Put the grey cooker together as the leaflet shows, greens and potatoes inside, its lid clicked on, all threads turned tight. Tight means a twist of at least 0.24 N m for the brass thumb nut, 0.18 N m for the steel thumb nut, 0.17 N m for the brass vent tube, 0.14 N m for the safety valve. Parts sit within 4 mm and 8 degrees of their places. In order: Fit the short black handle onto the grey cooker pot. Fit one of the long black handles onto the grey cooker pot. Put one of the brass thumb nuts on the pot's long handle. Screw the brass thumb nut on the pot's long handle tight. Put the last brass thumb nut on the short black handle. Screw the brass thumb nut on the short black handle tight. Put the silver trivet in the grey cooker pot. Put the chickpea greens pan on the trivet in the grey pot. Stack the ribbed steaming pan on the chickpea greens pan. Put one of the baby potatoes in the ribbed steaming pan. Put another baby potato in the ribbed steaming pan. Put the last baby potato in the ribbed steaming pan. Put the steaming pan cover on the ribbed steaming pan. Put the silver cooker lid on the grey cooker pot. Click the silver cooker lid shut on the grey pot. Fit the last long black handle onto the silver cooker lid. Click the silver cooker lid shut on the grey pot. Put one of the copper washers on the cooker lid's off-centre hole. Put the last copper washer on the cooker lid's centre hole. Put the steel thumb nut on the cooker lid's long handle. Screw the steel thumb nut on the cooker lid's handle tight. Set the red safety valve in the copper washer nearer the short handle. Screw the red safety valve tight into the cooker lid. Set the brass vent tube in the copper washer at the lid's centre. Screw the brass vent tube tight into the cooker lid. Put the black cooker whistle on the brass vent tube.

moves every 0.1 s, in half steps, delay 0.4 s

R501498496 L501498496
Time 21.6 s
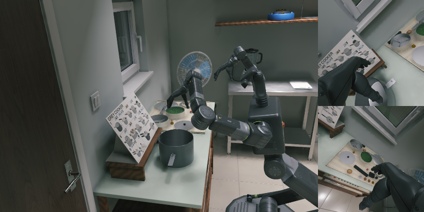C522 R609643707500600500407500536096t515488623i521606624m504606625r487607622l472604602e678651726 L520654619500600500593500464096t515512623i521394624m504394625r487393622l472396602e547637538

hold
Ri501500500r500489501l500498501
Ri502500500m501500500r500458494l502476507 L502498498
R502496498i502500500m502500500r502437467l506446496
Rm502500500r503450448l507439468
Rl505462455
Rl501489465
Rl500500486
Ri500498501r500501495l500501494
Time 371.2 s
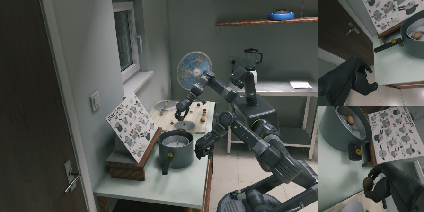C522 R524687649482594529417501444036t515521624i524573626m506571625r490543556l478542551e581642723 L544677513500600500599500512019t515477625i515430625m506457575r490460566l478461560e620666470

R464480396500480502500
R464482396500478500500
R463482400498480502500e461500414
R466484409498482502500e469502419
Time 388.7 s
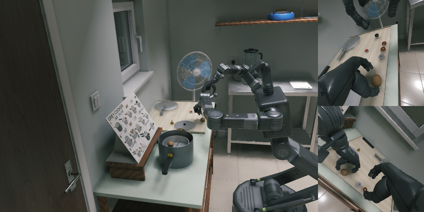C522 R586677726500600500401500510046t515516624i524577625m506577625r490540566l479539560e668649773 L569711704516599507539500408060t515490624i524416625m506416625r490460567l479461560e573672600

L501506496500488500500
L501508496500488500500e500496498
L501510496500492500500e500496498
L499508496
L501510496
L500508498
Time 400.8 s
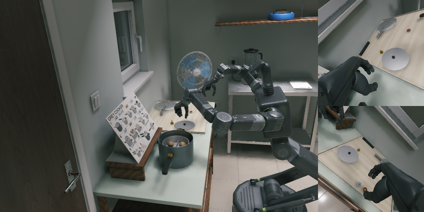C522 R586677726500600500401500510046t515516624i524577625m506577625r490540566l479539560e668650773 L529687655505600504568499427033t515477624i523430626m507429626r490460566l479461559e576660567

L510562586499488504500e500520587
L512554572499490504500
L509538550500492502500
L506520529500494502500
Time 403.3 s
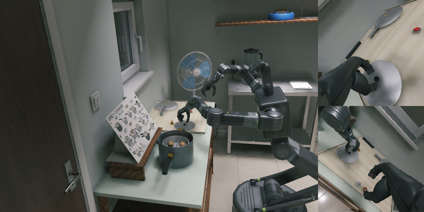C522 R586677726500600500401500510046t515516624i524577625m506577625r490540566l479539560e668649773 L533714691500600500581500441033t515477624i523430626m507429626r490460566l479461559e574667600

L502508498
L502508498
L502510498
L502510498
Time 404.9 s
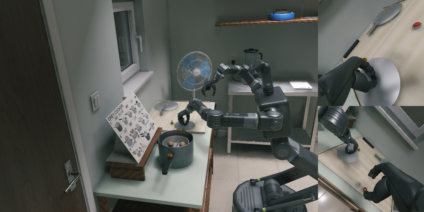C522 R586677726500600500401500510046t515516624i524577625m506577625r490540566l479539560e668649773 L533720691500600500581500441013t515468625i524440626m507441626r490460566l479461559e573670599

Lm499506497r500500497
Lt501489497i498507498m500503499r500500497l501499497
hold
Li498508497r500500497l500500498
Lr500499497l500500498
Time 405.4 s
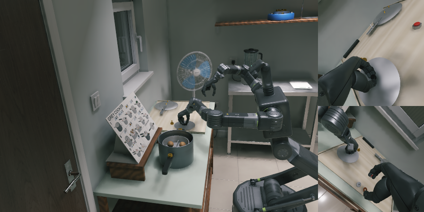C522 R586677726500600500401500510046t515516624i524577625m506577625r490540566l479539560e668649773 L533720691500600500581500441009t515466624i524441626m506444624r490460563l479461557e573670599

L501496496
L502488484r500499498l500499498
L502474468500498500500
L502458444500494500500
L500444425500492500500r499499499l500499499e496468437
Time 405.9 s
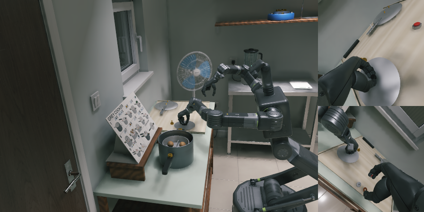C522 R586677726500600500401500510046t515516624i524577625m506577625r490540566l479539560e668649773 L533720691500600500581500441010t515466624i524441626m506444624r490460559l479461554e573670599

L502438411500492500500t502487496i498509497m500504498e500462425
L502434407500492500500t502485495i498510497m500505498r500499499l500499499e505466422
L500432407500492500500r500499499e511466421
L500432407500490498500i498511496
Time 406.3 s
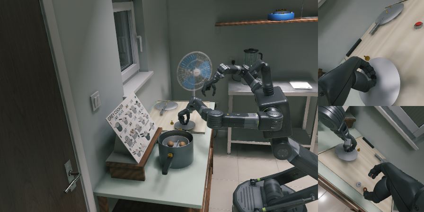C522 R586677726500600500401500510046t515516624i524577625m506577625r490540566l479539560e668649773 L533716685500600500582500443010t515466624i524441626m506443625r490459557l479460552e573668593

L500432407498490498500m500506497
L503434406498490500500
L499436405500492500500
L495440402500492500500
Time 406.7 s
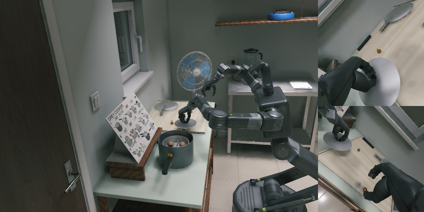C522 R586677726500600500401500510046t515516624i524577625m506577625r490540566l479539560e668650773 L533703667499600500585501448009t515466624i524441626m506443625r490458556l478459551e574661577

L487450399500490498500e529486433
L482460397498488498500e531490436
L472470393500488500500e530498440
L466482394500490500500e527506447
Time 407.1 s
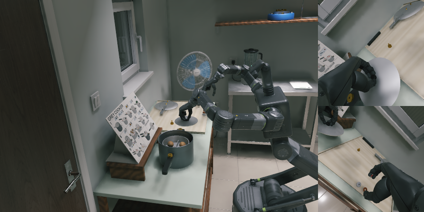C522 R586677726500600500401500510046t515516624i524577625m506577625r490540566l479539560e668650773 L533690648499600500589501454009t515466624i524441626m506444625r490457556l478458551e578656561

L460490394500490500500e527510451
L459496398500488500500e524512459
L457498397498488500500e523512463
L457496397498488500500e523510467
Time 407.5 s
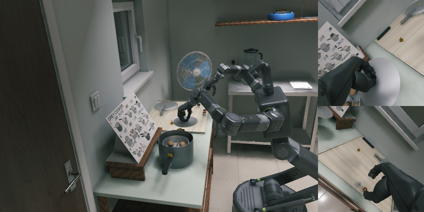C522 R586677726500600500401500510046t515516624i524577625m506577625r490540566l479539560e668650773 L529681627500600500592500461009t515466624i524441626m506444625r490457556l478458551e584654548

L459496402500490500500e520508472
L464498410500490500500
L473498432500492502500
L484498455
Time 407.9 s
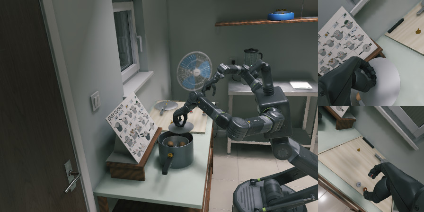C522 R586677725500600500401500510046t515516624i524577625m506577625r490540566l479539560e668650773 L521681606500600500595500468009t515466624i524441626m506444625r490457556l478458551e590656538

L493496479500498500500
L499496492500498500500
hold
hold
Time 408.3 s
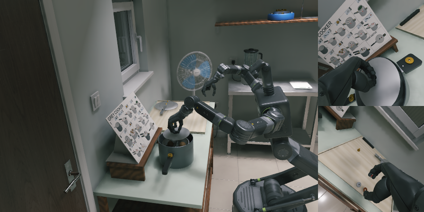C522 R586677725500600500401500510046t515516624i524577625m506577625r490540566l479539560e668649773 L513681587500600500597500475009t515466624i524441626m506444625r490457556l478458551e594658533

L502498500
hold
hold
hold
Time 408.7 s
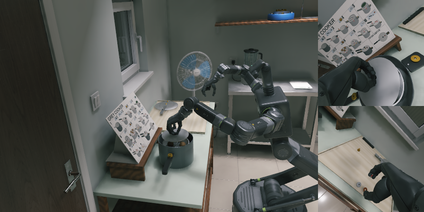C522 R586677725500600500401500510046t515516624i524577625m506577625r490540566l479539560e668649773 L512680585500600500597500476009t515466624i524441626m506444625r490457556l478458551e594658533

hold
hold
hold
L504496503
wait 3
L504508501497500504500
L506518503497500508500
L506532503
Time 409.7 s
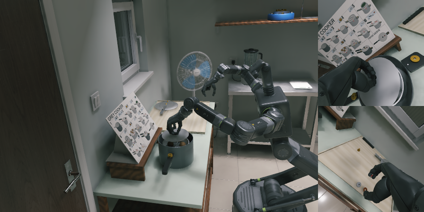C522 R586677725500600500401500510046t515516624i524577625m506577625r490540566l479539560e668649773 L512681585500600500597500476009t515466624i524441626m506444625r490457556l478458551e594658533

L504534503
L502532500
L502522500
L502512500
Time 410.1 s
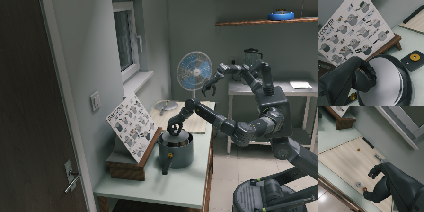C522 R586677725500600500401500510046t515516624i524577625m506577625r490540566l479539560e668649773 L512683585497600499597503476009t515466624i524441626m506444625r490457556l478458551e595660532

hold
hold
hold
hold
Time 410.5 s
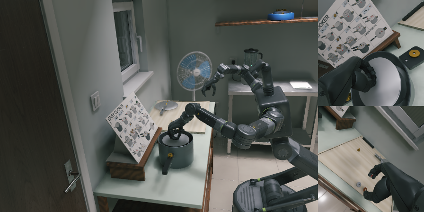C522 R586677725500600500401500510046t515516624i524577625m506577625r490540566l479539560e668649773 L512690585497600499597503476009t515466624i524441626m506444625r490457556l478458551e595662530

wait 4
L502498498
L500504498
L501508496
L502510498
L502508498
L502508500
L502506500
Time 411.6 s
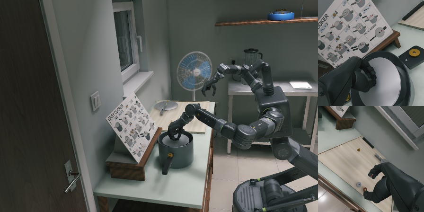C522 R586677725500600500401500510046t515516624i524577625m506577625r490540566l479539560e668649773 L512691585497600499597503476009t515466624i524441626m506444625r490457556l478458551e596663530

hold
hold
hold
hold
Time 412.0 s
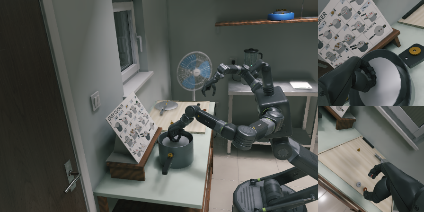C522 R586677725500600500401500510046t515516624i524577625m506577625r490540566l479539560e668649773 L512693585497600499597503476009t515466624i524441626m506444625r490457556l478458551e596664530

Lt503485495i498511496m500505498
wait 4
Rt500499500i500502500
Rt500493501i498509501m499491497
Rt500483501i495518501m499474480
Rt500476499i494522499m500468460
Rt500479498i494518497m500480460
Ri496510497m501493472
hold
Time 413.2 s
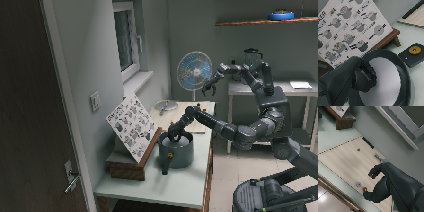C522 R586677725500600500401500510048t515515625i524581626m506575625r490540566l479539560e668649773 L512693585497600499597503476009t515466624i524441626m507444625r490457556l478458551e596664530

Rm501499494
Rt500499500
hold
Lt502491497i498507498m500503499
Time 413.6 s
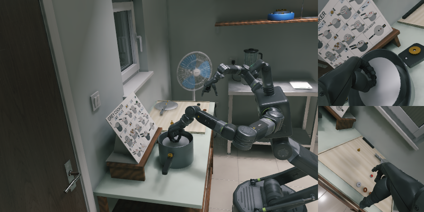C522 R586677725500600500401500510070t515489623i516604624m506545580r490540566l479539560e668649773 L512693585497600499597503476009t515466624i524441626m507444625r490457556l478458551e596664530

Lt500498500i500501500m500501500
Lt500501500i500499500m500499500
Lt500501500i500499500m500498500
Lt500502500i500498500m500498500
Lt500503500i500498500m500497500
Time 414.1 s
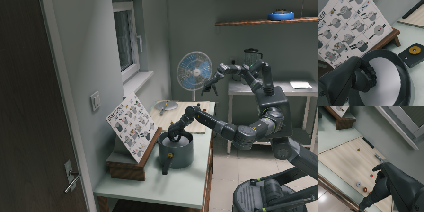C522 R586677725500600500401500510072t515488623i516606623m507544574r490540566l479539560e668649773 L512693585497600499597503476011t515467624i524440626m507443625r490457556l478458551e596664530

Lt500508500i500492499m500490500r500501502l500501501
Lt500511500m500489500r500501504l501503503
Lt500511500m500492500r500503505l501502505
Lt500509500r500501506l500501503
L502492498l500500502
L504474501r500499503l500500502
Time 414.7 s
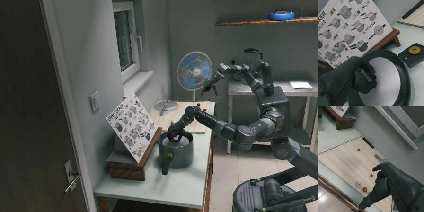C522 R586677725500600500401500510072t515488623i516606623m507544574r490540566l479539560e668649773 L512693585497600499597503476022t515471624i524434625m507436625r490458557l478459552e596664530

L516454504t500499500r500500502
L543442512500496500500t500495500r500500502l501500502e511474493
L574444520500492500500
L597460527500488498500l500500502
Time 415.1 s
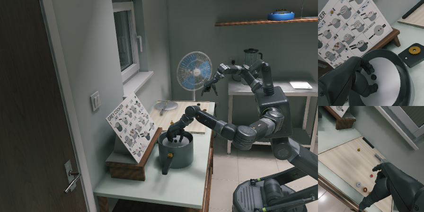C522 R586677725500600500401500510072t515488623i516606623m507544574r490540566l479539560e668649773 L512693585497600499597503476036t515481624i524431625m507430625r490460564l478461556e596664530

L609476531501486496500t500498500
L611482533501486496500l500500501
L613484533501488496500
Re500500500 L609486531501488496500e513482494
